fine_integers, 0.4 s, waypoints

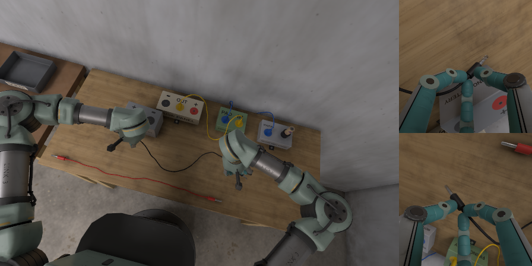R 461 -253 116, 0 -29 -96, 25 93 -28, 9, tips 0 -23 146, 8 1 142, -7 1 142. L 484 180 92, 11 27 -96, -5 96 27, 10, tips 0 23 147, 8 -1 144, -8 -1 144. Base. Camera 232 -69 898, 39 -1 -92, 24 -96 11
46053,-25251,11585,3840,30496,-4517,936,0,-2279,14622,767,97,14216,-747,90,14202,48400,18050,9185,-580,29963,4110,1010,0,2287,14670,842,-123,14350,-769,-114,14351,0,0,0

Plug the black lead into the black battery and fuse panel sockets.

54533,-11643,14838,4746,29791,1730,597,0,-2280,14625,-524,1,13566,453,-5,13558,50317,17080,15116,-3730,29620,-2453,704,0,2301,14675,-544,-14,13660,560,-5,13663,-3,16,3
